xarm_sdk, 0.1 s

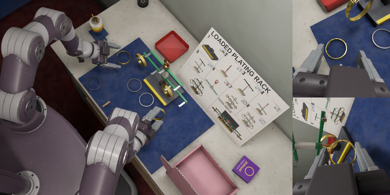R 446 -12 92, 92 21 -32, -19 -47 -86, 63. L 481 318 71, 64 -32 -70, -60 -78 -19, 80. Base. Camera 165 -273 1387, 21 26 -94, 78 -62 1
right.set_servo_cartesian([446.0, -12.0, 92.3, -110.4, -23.2, -68.7])
right.set_gripper_position(574)
left.set_servo_cartesian([481.0, 317.5, 70.7, -164.6, -43.3, -48.3])
left.set_gripper_position(722)
base.move(0.0, 0.0, 0.0)

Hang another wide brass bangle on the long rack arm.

right.set_servo_cartesian([450.7, -14.3, 95.0, -107.4, -16.8, -76.2])
right.set_gripper_position(474)
left.set_servo_cartesian([486.6, 325.9, 61.7, -174.6, -43.3, -35.9])
base.move(0.0, -0.1, 0.0)
